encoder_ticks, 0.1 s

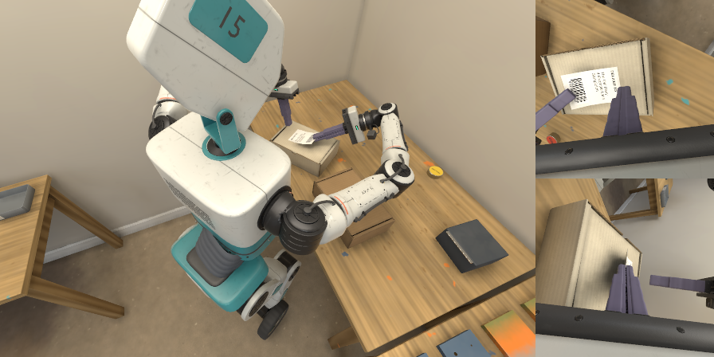R joints 77 20 -79 50 140 -95 9, 479 -15 114, -52 73 -44, -4 50 87, 0. L joints 121 37 -118 100 -58 66 -124, 465 115 134, 1 -26 -97, -6 96 -26, 0. Torso joints 265. Base. Camera -157 -357 794, 43 42 -80, 65 -76 -6
2929,2279,1147,2615,3644,969,2153,0,3425,2466,710,3185,1386,2803,638,0,265,0,0,2048

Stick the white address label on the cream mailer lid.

2920,2282,1147,2613,3637,970,2142,0,3401,2404,701,3173,1377,2755,674,0,265,0,0,2048
